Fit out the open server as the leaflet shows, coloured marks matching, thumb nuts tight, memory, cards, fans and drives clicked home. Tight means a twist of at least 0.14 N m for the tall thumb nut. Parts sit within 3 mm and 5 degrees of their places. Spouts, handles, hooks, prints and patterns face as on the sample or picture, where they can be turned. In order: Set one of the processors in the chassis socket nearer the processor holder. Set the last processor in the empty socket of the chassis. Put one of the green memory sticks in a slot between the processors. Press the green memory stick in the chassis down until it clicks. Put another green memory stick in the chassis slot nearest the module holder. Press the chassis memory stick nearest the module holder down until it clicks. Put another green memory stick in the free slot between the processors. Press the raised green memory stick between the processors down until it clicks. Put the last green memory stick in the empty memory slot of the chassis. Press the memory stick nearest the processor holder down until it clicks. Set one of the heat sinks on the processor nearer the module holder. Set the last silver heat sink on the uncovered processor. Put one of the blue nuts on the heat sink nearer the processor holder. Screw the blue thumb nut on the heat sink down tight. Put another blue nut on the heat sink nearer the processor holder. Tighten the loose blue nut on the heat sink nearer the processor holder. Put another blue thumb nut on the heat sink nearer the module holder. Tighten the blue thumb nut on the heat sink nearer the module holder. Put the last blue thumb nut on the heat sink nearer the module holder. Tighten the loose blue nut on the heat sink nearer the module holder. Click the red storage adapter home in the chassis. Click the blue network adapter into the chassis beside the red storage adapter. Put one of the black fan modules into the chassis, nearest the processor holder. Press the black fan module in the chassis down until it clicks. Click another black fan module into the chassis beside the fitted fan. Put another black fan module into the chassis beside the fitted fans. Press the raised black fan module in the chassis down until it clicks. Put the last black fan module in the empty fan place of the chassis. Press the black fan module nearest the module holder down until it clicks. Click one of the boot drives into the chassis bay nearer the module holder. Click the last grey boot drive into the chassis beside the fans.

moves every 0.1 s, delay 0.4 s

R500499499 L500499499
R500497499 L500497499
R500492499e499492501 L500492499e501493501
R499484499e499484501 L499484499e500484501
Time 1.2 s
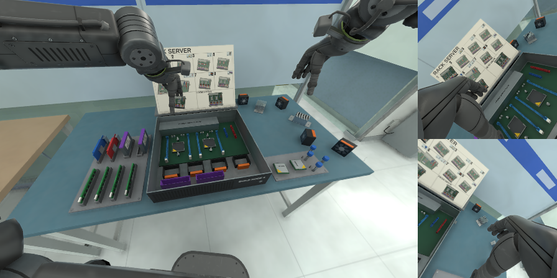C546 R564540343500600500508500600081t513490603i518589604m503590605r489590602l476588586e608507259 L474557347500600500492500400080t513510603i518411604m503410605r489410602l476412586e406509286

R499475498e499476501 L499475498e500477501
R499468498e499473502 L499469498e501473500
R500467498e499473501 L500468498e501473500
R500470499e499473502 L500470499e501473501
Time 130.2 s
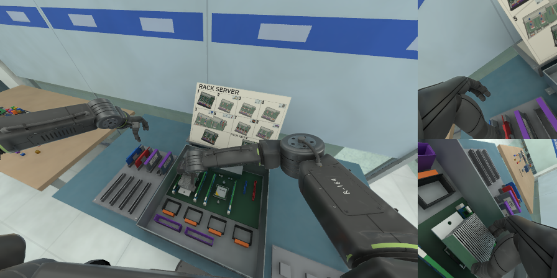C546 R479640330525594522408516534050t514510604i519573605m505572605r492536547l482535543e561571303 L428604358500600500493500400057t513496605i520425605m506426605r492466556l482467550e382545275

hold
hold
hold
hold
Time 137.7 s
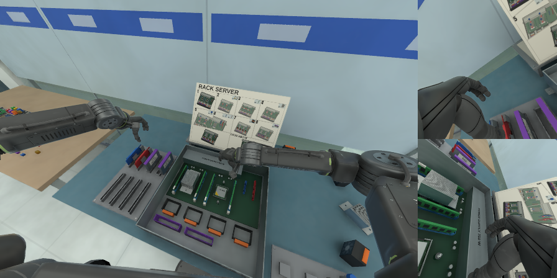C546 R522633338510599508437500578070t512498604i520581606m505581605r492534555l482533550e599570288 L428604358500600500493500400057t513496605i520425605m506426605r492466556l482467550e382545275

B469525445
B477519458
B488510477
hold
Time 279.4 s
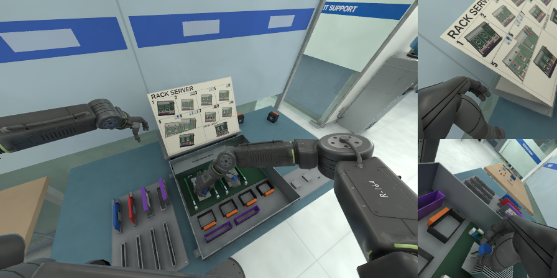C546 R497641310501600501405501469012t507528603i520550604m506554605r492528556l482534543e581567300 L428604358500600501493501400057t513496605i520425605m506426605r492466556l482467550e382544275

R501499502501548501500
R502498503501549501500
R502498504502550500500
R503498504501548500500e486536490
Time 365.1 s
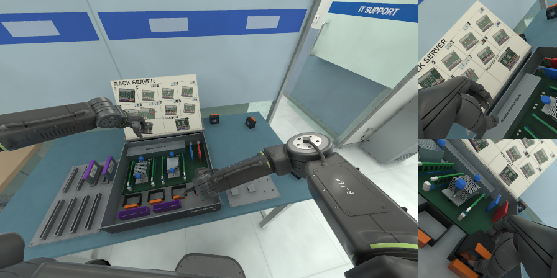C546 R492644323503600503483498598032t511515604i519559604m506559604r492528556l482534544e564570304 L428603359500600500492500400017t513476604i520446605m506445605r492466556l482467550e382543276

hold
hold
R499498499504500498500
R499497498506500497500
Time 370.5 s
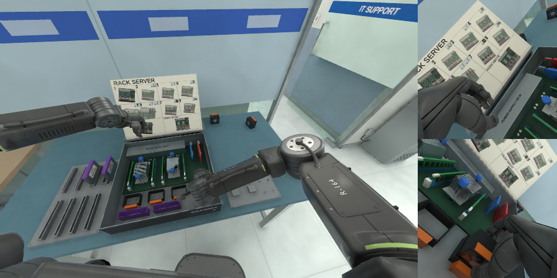C546 R491645322507599507483494598051t512506604i520568605m506569604r492529556l482533546e561572303 L428603358500600500492500400017t513476604i520446605m506445605r492466556l482467550e382543275

hold
R502495499498499502500
R503490498496498504500e511490501
R504483498495497506500
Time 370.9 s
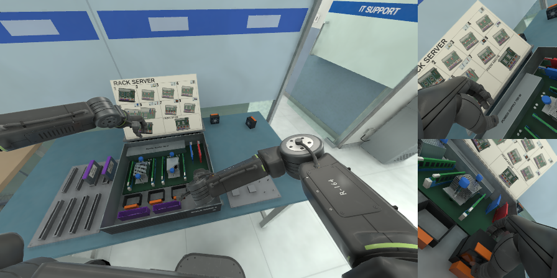C546 R491645322507599508483494598050t513508604i520570605m505571605r492533555l482533549e561572303 L428603358500600500492500400017t513476604i520446605m506445605r492466556l482467550e382543275

R503479498495497506500
R502479498496498504500
R501482498
R501488499
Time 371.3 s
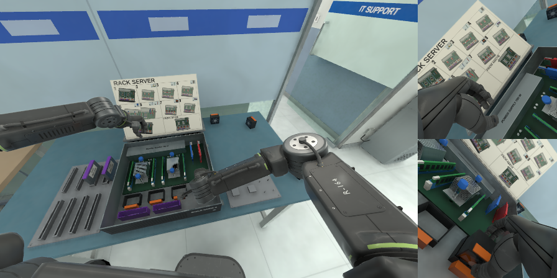C546 R491643321504600505482496598050t513508604i520570605m505571605r492534556l482533550e563571303 L428603358500600500492500400017t513476604i520446605m506445605r492466556l482467550e382543275

hold
hold
R501500499
hold
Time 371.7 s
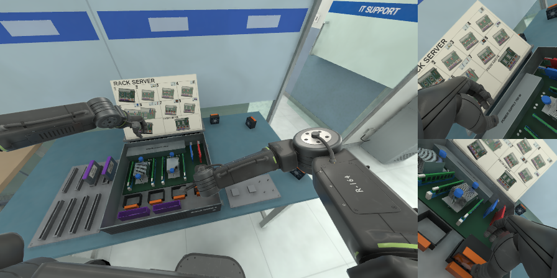C546 R491637321500600501480499598050t513508604i520570605m505571605r492534556l482533550e567567304 L428603358500600500492500400017t513476604i520446605m506445605r492466556l482467550e382543275

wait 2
R501499496t500507500i500494500m500494500
R502499493t500512500i500488500m500489500
R502500491t500512500i500488500m500488500
R503500491t500510500i500490500m500489500
R502500492t501510498i499496499m500495498r500500499
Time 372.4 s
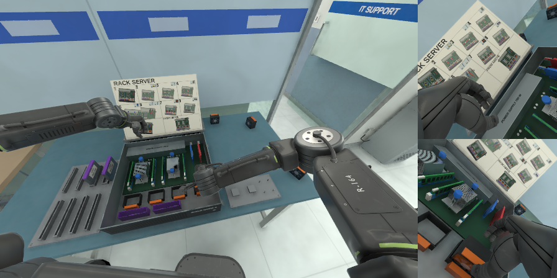C546 R491636321500600500480499598050t513508604i520570605m505571605r492534556l482533550e568566304 L428603358500600500492500400017t513476604i520446605m506445605r492466556l482467550e382543275

R502500494t500499500i500499500m500499500r499500500
R502501496t500501500i500499500m500499500r499500500
Rt501513496i499493498m500492498r500500499l501500499
R501501499t500500501i500499500m500499500r501500500l501500500
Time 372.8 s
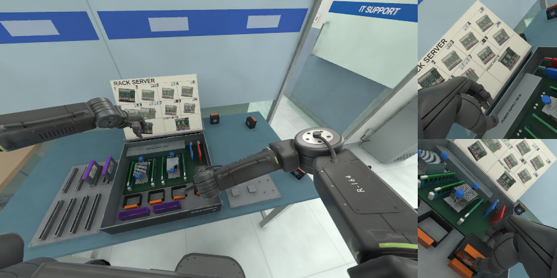C546 R492636319500600501480499598025t513520604i520558605m505558605r492534556l482533550e568566304 L428603358500600500492500400017t513476604i520446605m506445605r492466556l482467550e382543275

Rt500506499i500498500m500497499
Rt501516494i499492498m500492497r500501498l500501499
Rt499496501i500501501m500502501r500500501l500500501
Rr500500501l500500501
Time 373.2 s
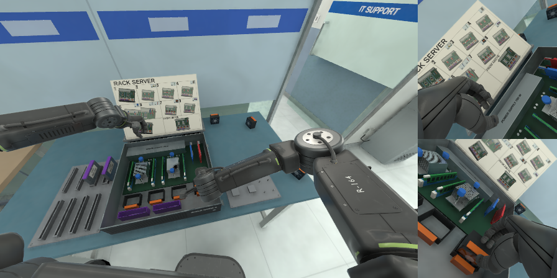C546 R492636318500600500480499598015t513526603i520554604m505554604r491534555l482533549e568567304 L428603358500600500492500400017t513476604i520446605m506445605r492466556l482467550e382543275

Rt499487504
hold
hold
R502499498e498496501
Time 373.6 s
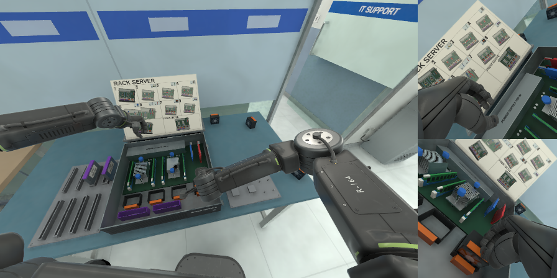C546 R492637318500600500480500598000t514537601i519549604m505548603r492534554l482533549e568567304 L428603358500600500492500400017t513476604i520446605m506445605r492466556l482467550e382543275

Re499496501
hold
hold
hold
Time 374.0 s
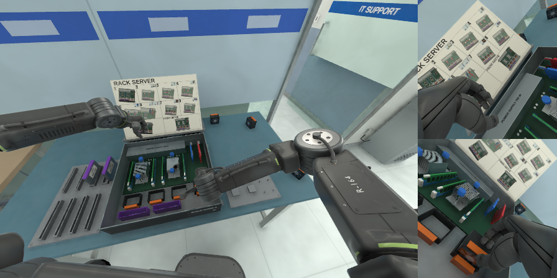C546 R492637318500600500480499598018t512524605i520554605m505555605r492534556l482533550e568567304 L428603358500600500492500400017t513476604i520446605m506445605r492466556l482467550e382543275

R499501498499501500500
R497503497
R497504497
R499504498
R502504499
R503504500
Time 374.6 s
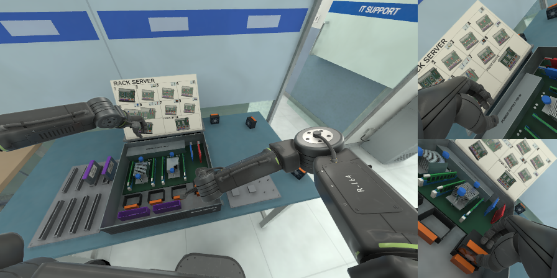C546 R492637317500600500480500598018t512524605i520554605m505555605r492534556l482533550e568566304 L428603358500600500492500400017t513476604i520446605m506445605r492466556l482467550e382543275

R503505501m501501501
R503507501i500501500
R503508500m501502502
R503510499i500503501m500504502
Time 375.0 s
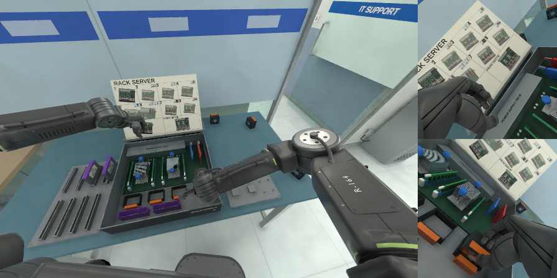C546 R491638317500600500480500598017t512524605i520554605m505554604r492534556l482533550e567567304 L428603358500600500492500400017t513476604i520446605m506445605r492466556l482467550e382543275

Ri500504501
Ri500505502m500505504
Rm501506504
Ri501506502m501507504
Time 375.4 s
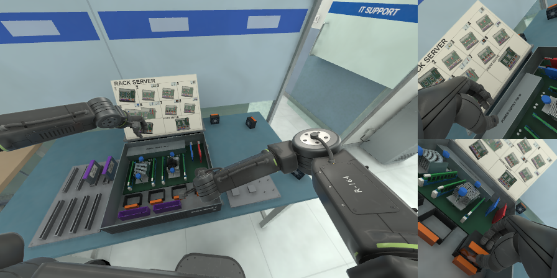C546 R492638318500600500480499598016t512524605i520552604m505552604r492534556l482533550e567567304 L428603358500600500492500400017t513476604i520446605m506445605r492466556l482467550e383543276

Ri501507502
R503510499m501508504
R503511499i501508502m501509504
R503513499
R503514500i501509503m501510505
R503516500m500511505
R503516500498500499500i500509503
R503516499i500510502m500511505
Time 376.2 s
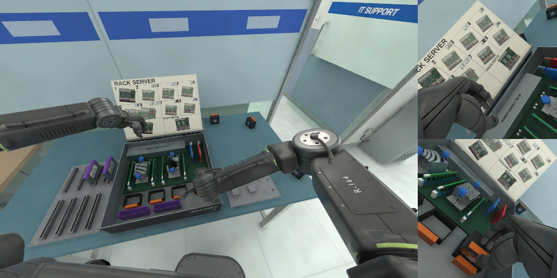C546 R492638318499600501480499598016t512524605i520552604m505552604r492534556l482533550e567567305 L428603359500600500492500400017t513476604i520446605m506445605r492466556l482467550e382543276

hold
Ri501508501m501508503
hold
Ri502507501
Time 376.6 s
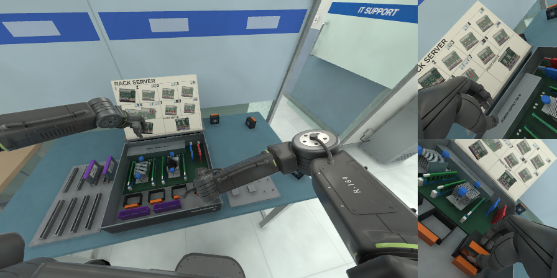C546 R492639319499600502480498598017t512524605i520553605m505554605r492534556l482533550e567568305 L428603359500600500492500400017t513476604i520446605m506445605r492466556l482467550e382543277

hold
R501509499m501507503
R501504499
R501497499
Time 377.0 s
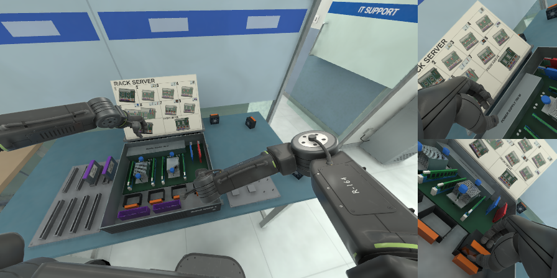C546 R492640319500600501480499598019t512524605i520555605m505556605r492534556l482533550e567569304 L428603359500600500492500400017t513476604i520446605m506445605r492466556l482467550e382543276

R501490499
R501485499i501503501m501506503e502488502
R501486498i499495499m500499499
R501491498i499493499m499494497
Rm499493497
hold
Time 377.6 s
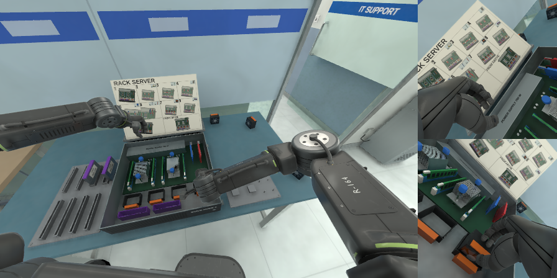C546 R492639318500600500480500598025t512524605i521561607m506560608r492534556l482533550e567568304 L428603358500600500492500400017t513476604i520446605m506445605r492466556l482467550e382543275

hold
hold
hold
R510491500500502500500t500495500i500505500m500505500e506491500
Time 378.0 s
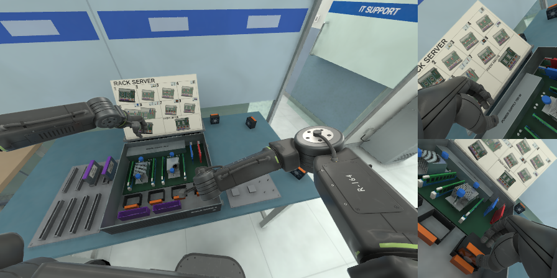C546 R492635318500600500480500598020t512524605i520556606m505557606r492534556l482533550e568565304 L428603358500600500492500400017t513476604i520446605m506445605r492466556l482467550e382543275

R520484502500505500500t500490500i500510500m500511500e512475501
R538480506500510500500t500485500i500515500m500515500e519457500
R552483509500515500500t500487500i500512500m500512500e524451497 Le501501502
R562488511500518500500e534460491
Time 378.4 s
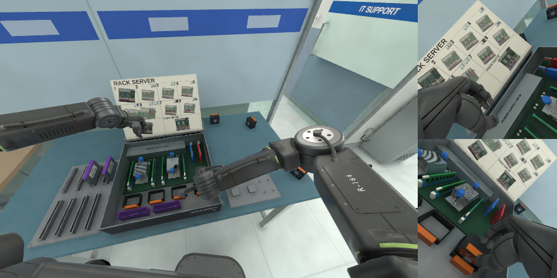C546 R492635318500600500480501598019t512524605i520555606m505555606r492534556l482533550e568565304 L428603358500600500492500400017t513476604i520446605m506445605r492466556l482467550e382543275

R566492511500519500500e542477485
R567496511500519500500e546488481 Le501497501
R568498511500519500500e545492478
R568499512500519499500
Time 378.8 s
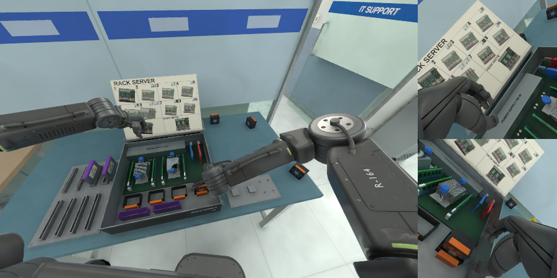C546 R502630320500600500490500599046t512510605i520569606m505569606r492534556l482533550e573554304 L428604358500600500492500400017t513476604i520446605m506445605r492466556l482467550e382543275

R567500512500519499500
R567500512500520499500
R567500511500520500500
R567500511500519500500
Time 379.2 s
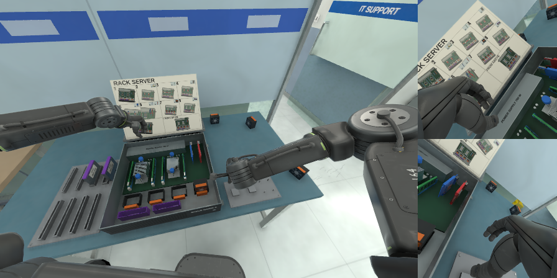C546 R525628324499600500512500599052t512507605i520571606m505572606r492534556l482533550e588547298 L428603358500600500492500400017t513476604i520446605m506445605r492466556l482467550e382543275

R567499511500519499500
R567499511500519499500e528500470
R567500512500519499500e523498473
R566500512500519499500e519498476
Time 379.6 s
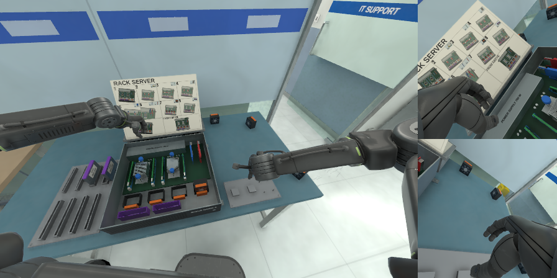C546 R547628328499600500535501594052t512507605i520571606m505572606r492534556l482533550e603547288 L428603358500600500492500400017t513476604i520446605m506445605r492466556l482467550e382543275

R566501511501519499500e515501479
R566502511501519500500e512502482
R566504511501519500500e511505483
R563507511500518500500e508512488
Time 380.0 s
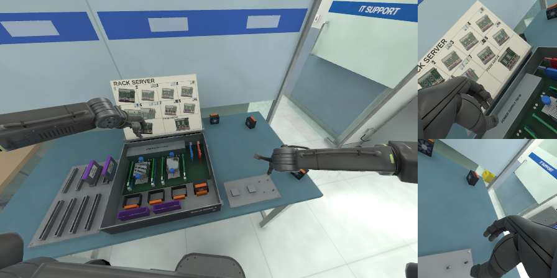C546 R570628333499600499555501584052t512507605i520571606m505572606r492534556l482533550e614547277 L428604358500600500492500400017t513476604i520446605m506445605r492466556l482467550e382543275

R559511510500517499500e505515493
R546517508500513499500
R531519505500509499500
R516515502
